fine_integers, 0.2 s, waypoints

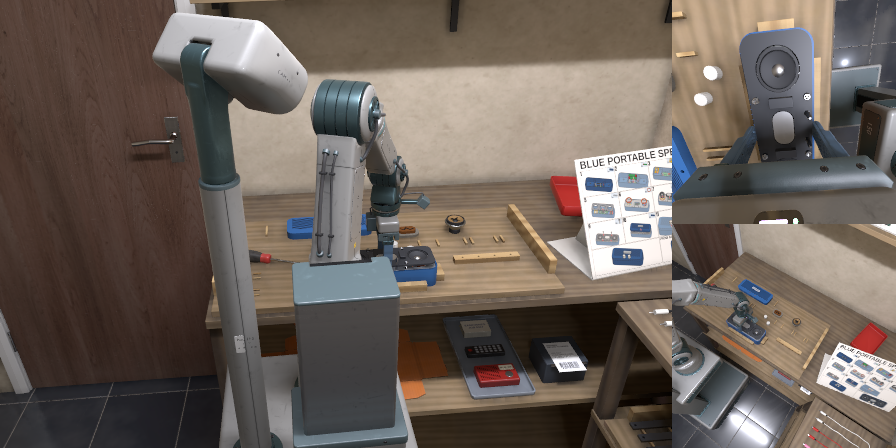R 388 -153 89, 0 0 -100, -100 2 0, 78. Base. Camera -734 58 820, 87 -7 -49, -10 -99 -2
38791,-15263,8938,-21923,22464,-43,7783,0,0,0

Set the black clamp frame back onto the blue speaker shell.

38805,-15277,8331,-22012,22371,7,6783,-2,0,9
